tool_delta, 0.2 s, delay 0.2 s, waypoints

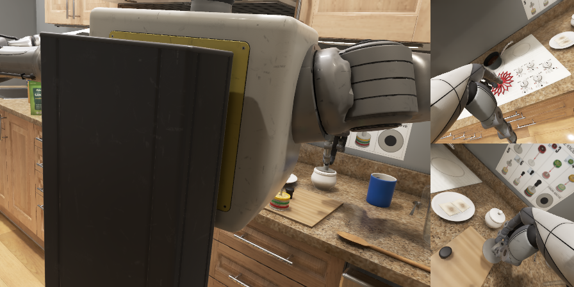R 379 277 1027, 0 100 1, 47 -1 88, 5, tips 17 39 133, 26 61 135, 7 59 134, -11 46 60. L -223 147 1147, 0 100 0, -46 0 -89, 104, tips 9 10 133, 25 -112 135, 6 -113 135, -11 -113 131. Base. Camera 424, 3 25 97, 99 -10 0

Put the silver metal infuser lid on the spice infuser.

R561423490501499500495t500515495i498490496m499491495r500500500 L500499500500500500500 B500501500
